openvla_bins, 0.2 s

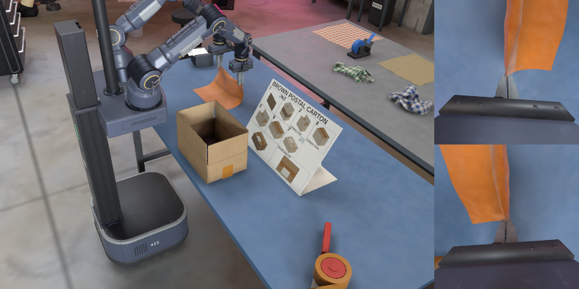R 115 -311 1992, -1 79 61, 88 -29 39, 2. L 12 -426 2140, 0 79 61, -88 29 -38, 3. Base. Camera 1083, 1 -79 -61

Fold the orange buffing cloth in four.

138 133 138 128 128 128 8 138 133 138 128 128 128 8 128 128 128
